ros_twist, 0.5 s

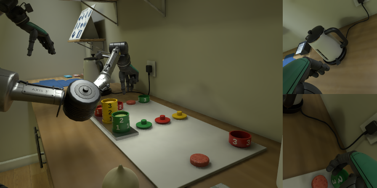R 656 -287 83, -2 -1 -100, 97 24 -2, 61, tips 15 9 124, 24 84 125, 7 85 125, -10 40 66, -21 39 60. L 453 21 272, 0 0 -100, -100 0 0, 96, tips 15 12 123, 21 -106 124, 4 -106 125, -13 -107 122, -28 -104 102. Base. Camera -148 -856 305, 83 51 -24, 51 -86 -4

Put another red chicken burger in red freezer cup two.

right_twist: {linear: {x: 0.034, y: -0.004, z: -0.043}, angular: {x: -0.01, y: 0.00, z: 0.10}}
right_gripper: {position: 0.061}
right_thumb: {thumb_x: 0.000, thumb_y: 0.000, thumb_z: 0.000}
right_index: {index_x: 0.000, index_y: 0.000, index_z: 0.000}
right_middle: {middle_x: 0.000, middle_y: 0.000, middle_z: 0.000}
right_ring: {ring_x: 0.000, ring_y: 0.000, ring_z: 0.000}
right_little: {little_x: 0.000, little_y: 0.000, little_z: 0.000}
left_twist: {linear: {x: 0.000, y: 0.000, z: 0.000}, angular: {x: 0.00, y: 0.00, z: 0.00}}
left_gripper: {position: 0.096}
left_thumb: {thumb_x: 0.000, thumb_y: 0.000, thumb_z: 0.000}
left_index: {index_x: 0.000, index_y: 0.000, index_z: 0.000}
left_middle: {middle_x: 0.000, middle_y: 0.000, middle_z: 0.000}
left_ring: {ring_x: 0.000, ring_y: 0.000, ring_z: 0.000}
left_little: {little_x: 0.000, little_y: 0.000, little_z: 0.000}
cmd_vel: {linear: {x: 0.000, y: 0.000}, angular: {z: 0.000}}
